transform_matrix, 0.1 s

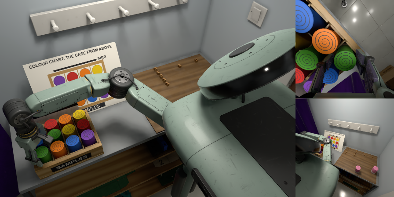R 472 537 884, -1 -1 -100, -72 69 0, 63. Base. Camera -128 406 1709, 60 -32 -73, -45 -89 2
matrix: -0.693 -0.721 -0.012 0.472 -0.721 0.693 -0.010 0.537 0.015 0.002 -1.000 0.884; gripper: 0.063
base: 0.000 0.000 0.000

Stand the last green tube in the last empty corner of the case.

matrix: -0.692 -0.722 -0.014 0.472 -0.722 0.692 -0.011 0.537 0.018 0.002 -1.000 0.886; gripper: 0.064
